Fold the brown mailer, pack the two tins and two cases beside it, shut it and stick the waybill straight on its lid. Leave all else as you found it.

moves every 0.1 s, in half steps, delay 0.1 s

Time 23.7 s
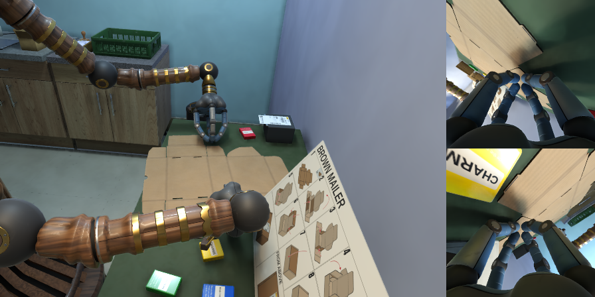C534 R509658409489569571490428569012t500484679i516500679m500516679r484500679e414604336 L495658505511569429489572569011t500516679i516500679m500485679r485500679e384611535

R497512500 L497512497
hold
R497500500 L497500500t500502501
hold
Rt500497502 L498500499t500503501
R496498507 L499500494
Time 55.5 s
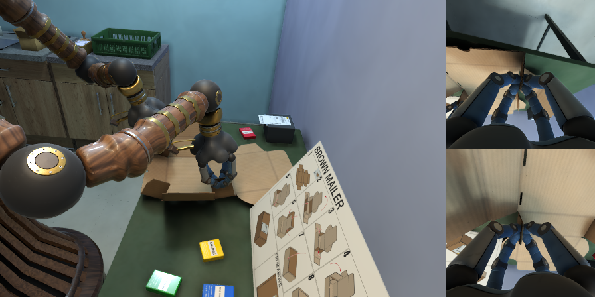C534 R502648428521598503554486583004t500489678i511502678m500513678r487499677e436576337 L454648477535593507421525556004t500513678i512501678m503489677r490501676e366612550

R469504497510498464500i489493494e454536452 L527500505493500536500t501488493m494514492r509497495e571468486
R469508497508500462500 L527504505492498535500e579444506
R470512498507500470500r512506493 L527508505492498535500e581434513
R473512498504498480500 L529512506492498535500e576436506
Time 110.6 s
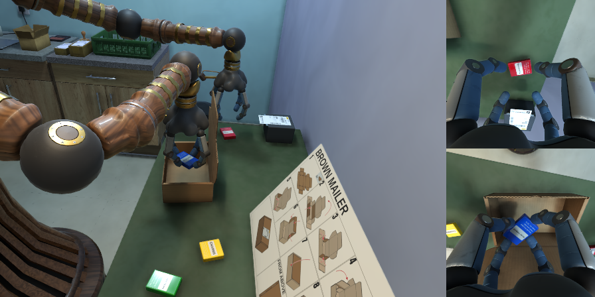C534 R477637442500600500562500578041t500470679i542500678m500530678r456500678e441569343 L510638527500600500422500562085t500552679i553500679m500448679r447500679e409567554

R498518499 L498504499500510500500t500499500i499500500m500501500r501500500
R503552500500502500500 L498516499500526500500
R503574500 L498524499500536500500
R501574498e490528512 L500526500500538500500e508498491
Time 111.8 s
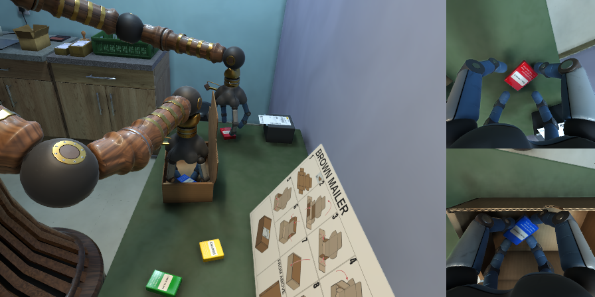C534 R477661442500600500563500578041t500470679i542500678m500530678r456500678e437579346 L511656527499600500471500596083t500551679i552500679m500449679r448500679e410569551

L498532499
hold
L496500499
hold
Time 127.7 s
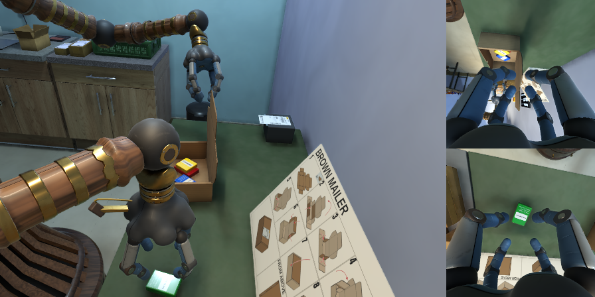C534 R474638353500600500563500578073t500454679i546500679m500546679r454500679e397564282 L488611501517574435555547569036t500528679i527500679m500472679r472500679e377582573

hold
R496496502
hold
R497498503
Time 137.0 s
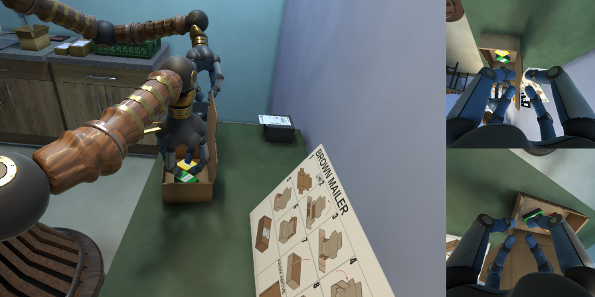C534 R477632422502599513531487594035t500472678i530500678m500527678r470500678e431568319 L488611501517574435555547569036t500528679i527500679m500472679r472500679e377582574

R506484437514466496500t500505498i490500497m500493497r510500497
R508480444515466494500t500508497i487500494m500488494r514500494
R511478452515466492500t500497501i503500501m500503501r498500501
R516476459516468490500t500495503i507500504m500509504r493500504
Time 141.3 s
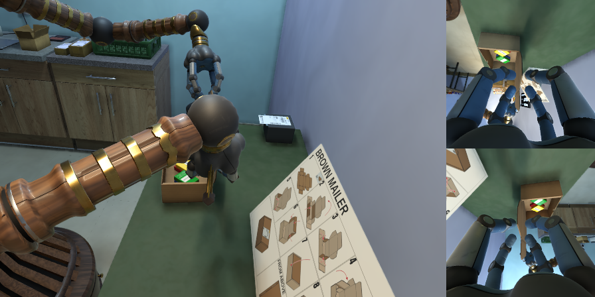C534 R498611405502574567431453555036t500472679i527500679m500528678r472500679e407574305 L488611501517574435555547568036t500528679i527500679m500472679r472500679e376579571

R497534531 L503534466
R498532530 L503532469500496497500
R497532529501502498500 L502532470
R497530526 L500530472
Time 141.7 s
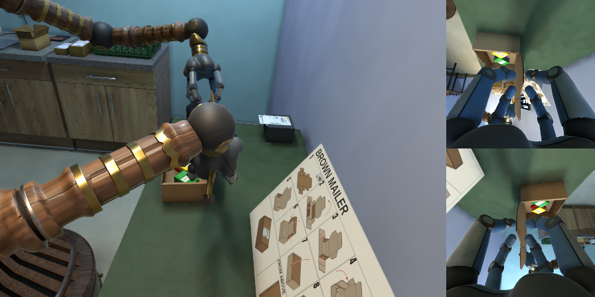C534 R498618411502574567431453555036t500472679i527500679m500528678r472500679e408578309 L489618494518574436555547569036t500528679i527500679m500472679r472500679e376583568

R497516516500500497500 L500518482
R498504506e506496505
hold
Rt500503500i498500500m500498500r503500500 Lt500498500i498500500m500504499r504500499
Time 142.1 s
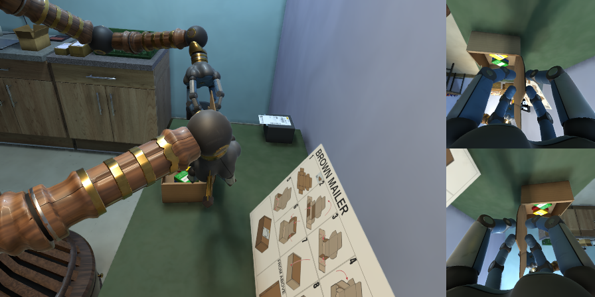C534 R498622414504574567430454555036t500472679i527500679m500528678r472500679e408580310 L489623490519574436555546570036t500528679i527500679m500472679r472500679e376586565

Rt500505500i495500500m500496500r505500500 Lt500495500i495500500m500506499r506500499
Rt500505500r505500500 Lm500505500r505500500
Rt500505500i495500500m500496500r506500500 Lt500495500i495500500m500504500r504500500
Rt500505500i495500500m500496500r506500500 Lt500495500i495500500m500504500r505500500
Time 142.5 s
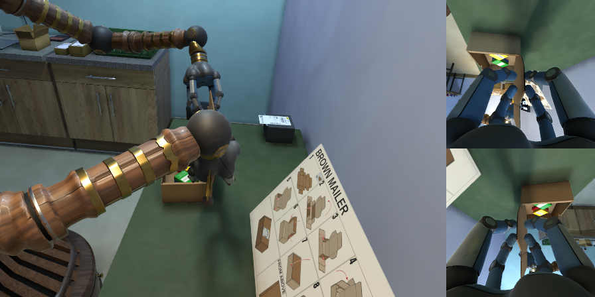C534 R498622414504574567430454555028t500477679i523500679m500524678r477500679e408580310 L489623490519574436555546570027t500523679i523500679m500477679r477500679e376586565

Rt500505500i495500500m500496500r506500500 Lt500495500i495500500m500505500r505500500
Rt500506500i495500500m500496501r506500500 Lt500495500i495500500m500505500r505500500
Rt500506500i495500500m500496501r506500500 Lt500495500i495500500m500505500r505500500
Rt500506500i495500500m500495500r506500500 Lt500494500i495500500m500505500r505500500
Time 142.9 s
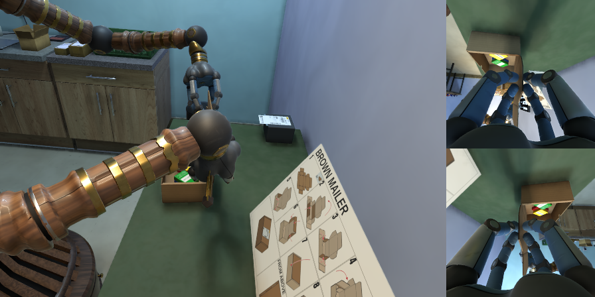C534 R498622414504574567430454555019t500482679i518500679m500521679r483500679e408580310 L489622490519574436555546570018t500518679i518500679m500481679r482500679e376586565

Rt500504499i494500499m500493499r507500499 Lt500499500i494500500m500505500r505500500
Rt500500499i494500499m500498499r507500499 Li494500499m500500499r506500499
Rt500502499i498500499m500498499r505500499 Lt500501499i494500499r506500499
Rt500506497i495499497m499494497r506500496 Lt500496498i497500498m499504498r503500498
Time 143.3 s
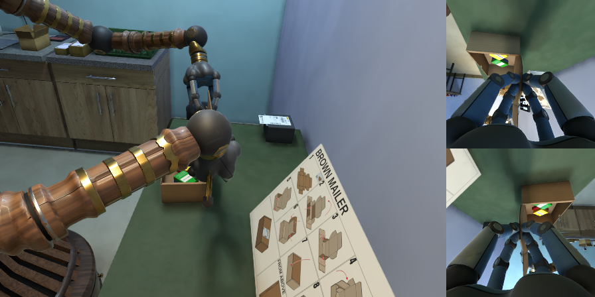C534 R498622414504574567430454555011t500486680i514500680m500517680r488500680e408580310 L489622490519574436555546570012t500516680i513500680m501484680r487500679e376586565

Rt500510495i491499494m499490494r510501493 L497498500t500493497i493500496m499509497r506500496
Ri489499494m499488494r511500493 Lt500490495i489501493m499513494r510499493
Rm499490495 Lt500492496
hold
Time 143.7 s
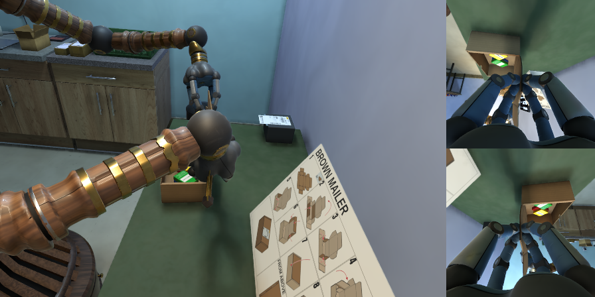C534 R498622414504574567430454555007t500488679i512501679m501514678r489500679e408580310 L489622490519574436555546570008t500514679i511499679m501486679r489500678e376586565

Lm499510495
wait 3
Ri490497494m497492495r511499493
L497496503
L496496505
hold
L497498503500498500500i489503494
hold
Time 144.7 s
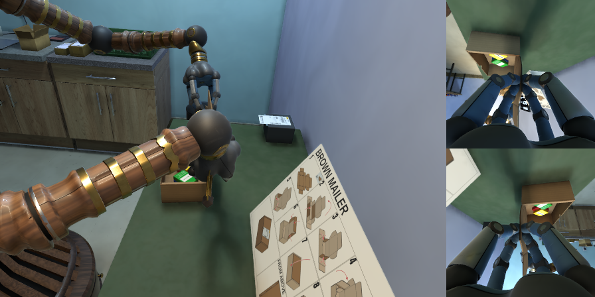C534 R498622415504574567430454555007t500488679i512501678m501515678r489500679e408580310 L489622490519574436554547570008t500513678i511499679m501486679r489500678e376586565

R497498497500504500500 L496498502500496500500
R491498498500516500500 L492498501500484500500e484508507
R486498498500530500500 L487498500500470500500
R480498499501536498500 L481498497500464497500
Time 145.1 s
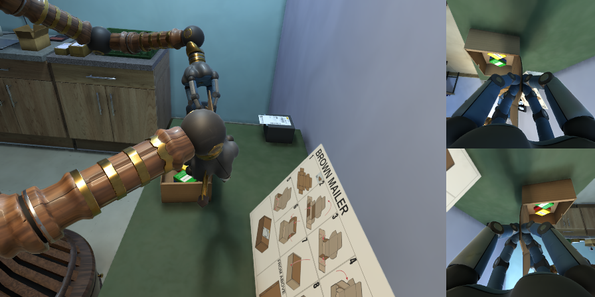C534 R497623415509574566435454560007t500488679i512501678m501515678r489500679e406581309 L489623490524574438548547574008t500514679i512499679m501486679r489500678e374587566

R482496500501538498500 L480498496498464499500
R483498502502538501500i491496495m496492496r512499493 L483498496500464500500
R482500503502538501500e472520493 L485500493500462500500e470526498
R479500506500538500500e473524495 L482500490500462500500m496510494r509498495
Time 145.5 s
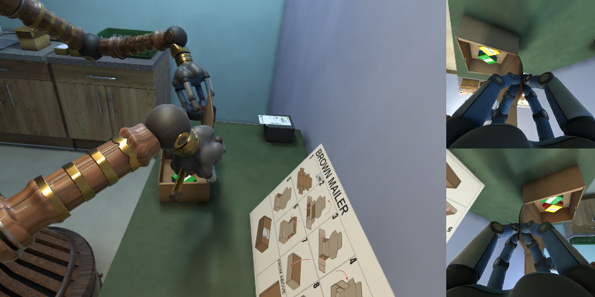C534 R494623415529574561457453577008t500488679i512501678m502515678r490500678e395588304 L485622489543574448523546585008t500514679i512500679m502486679r489500678e362596567

R478498508500536500500 L479498488500464500500
R477500509501536498500 L479500485498464499500
R477500512501538498500m494492497 L480500481497464497500
R476502516503538497500 L480500478498464496500
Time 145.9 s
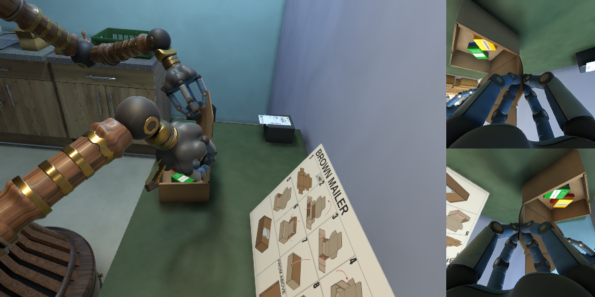C534 R491623416544573552477453585008t500487679i512500678m502515678r490500678e390594305 L482623488555573459502547588008t500514679i512500679m502487678r489500678e357602564

R475504521502536494500 L478504476499464494500
R471506523502534491500 L476506472499466492500
R468510526503534487500 L474510468499468486500
R467514527504532483500 L473514467498468480500i489503493m497509496r509497495
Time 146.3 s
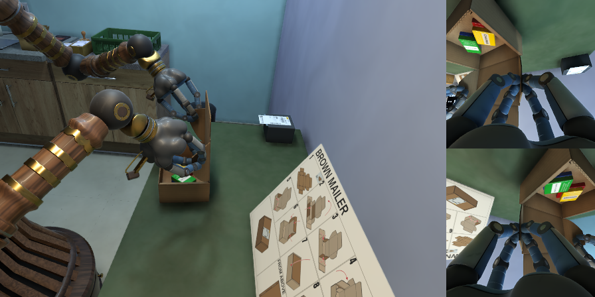C534 R486623419560570539498452588007t500487679i512500678m500514678r489499679e383606313 L478623484568569475482548586007t500514679i511500679m500487678r488501678e351613555

R466518529505530478500 L471518466500470479500e436566418
R466526529506526474500 L471524466501474474500e426558420
R463530529506522471500i491495495m497495497r512502493e415556549 L471530466500478472500i489505494m500507496r510495495e424542442
R465536520506518471500m498495497e436524511 L471536473502484470500e432518482
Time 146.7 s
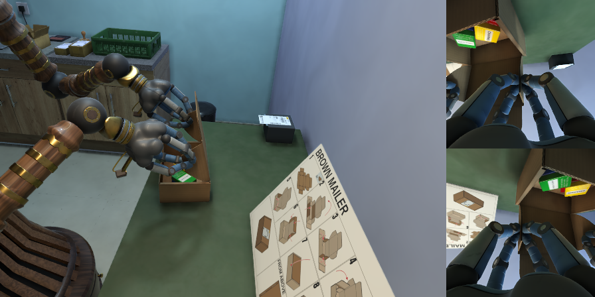C534 R479626423578556527508447584006t500488679i512501678m498513678r489498679e367621325 L473626478583555491473554580006t500513678i511499678m498488678r488502678e336627538

R468542510504514470500i490493494r513503493e448506488 L472542484503488471500e442500514
R472548500506514471500m499496497r513504493e441510493 L472548493500486472500i489506493r511492494e449496520
R474552497509516474500e448512500 L474552497497486472500e457498514
R482538500506510484500t500508496 L481538497497492482500i489507493m502506497e474500507
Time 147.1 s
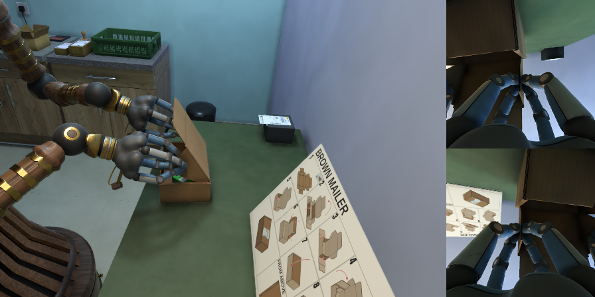C534 R473633423592534519506440580006t500488679i512501678m499513678r489498679e353625325 L467633476594534502476560576005t500513678i511499679m499488678r488502678e322628538

Rm499495498 L493520496499498494500e493500502
hold
R499506502499498502500
hold
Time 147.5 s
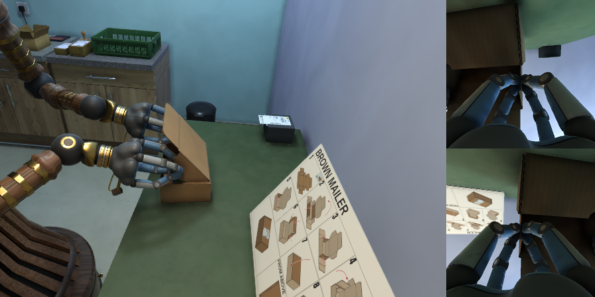C534 R472636423594529516505438578006t500488679i512501678m499513678r489498679e349626325 L466635476596528505478562575005t500513678i511499678m500488678r488501678e318628539

Rt500507496i492496495m499496498r511503494 L498506499
Rt500503499i496498498m499498499r505501498
Rt500499500i501500500m500501500r499500500
Rt500499500m500501500r499500500
Rt500498500i502499500m500502500r498500500 Lt500493496i489507494m501506497r510493495
Ri503499500m500502500r498501500
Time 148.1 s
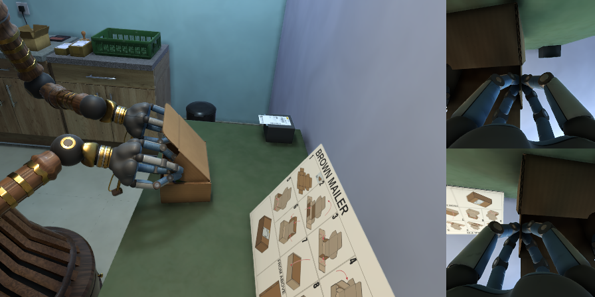C534 R472636423594529517505438578009t500486680i513502678m499514678r487498679e349626325 L466636476596528505478562575005t500513678i511499679m500488678r488501678e318628539

Rt500495499i505499500m500505500r496501499
Rt500488499i510499500m500511500r488502499
Rt500487499i511499501m500511501r484502499
Rt500493500m501507501r488502500
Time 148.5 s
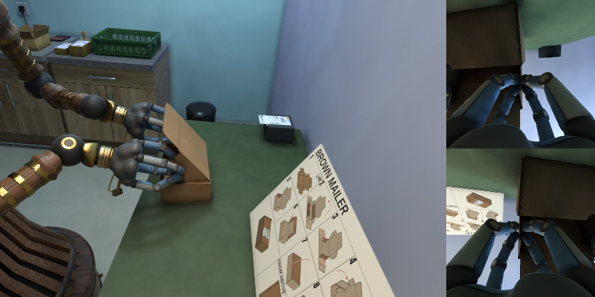C534 R472637424594530517505439579019t500480679i518501678m499519678r482498678e349626325 L466635476596528504478562575005t500513678i512499679m500488678r488501678e318628539

Rr496501501
Rr501500501
R496498499m500501500
R475496495e512486476 L499506502e506496505
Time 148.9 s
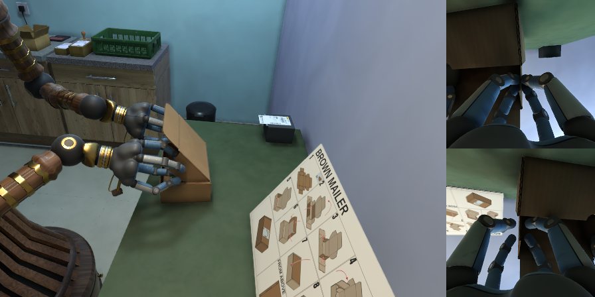C534 R472637424594530517505439579033t500473679i526500679m500526679r472500679e349626325 L466635476596528504478562575005t500513678i512499679m500488678r488501678e318628539

R450492492e517472454 L497506503e511492515
R435490490e521466447 Le511492512
R435490490e521466453
R455494494e529472465
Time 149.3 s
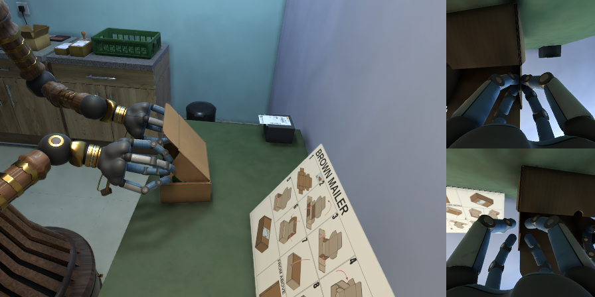C534 R463635422594530517505439579034t500473679i527500679m500527679r473500679e352621317 L466635476596528504478562575005t500512678i512499679m500488678r488501678e320627541

Re543474476
Re554472482
Re557470485
Re558470486 Lt499492496m502506497
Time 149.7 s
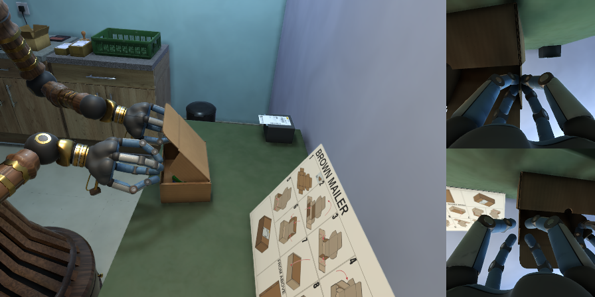C534 R457635421594530517505439579034t500473679i527500679m500527679r473500679e360614310 L466635476596528504478562575005t500512678i512499679m500487678r488501678e320627541

Re559468489
Re560466490
Re560464493 L499506502
Re561464496
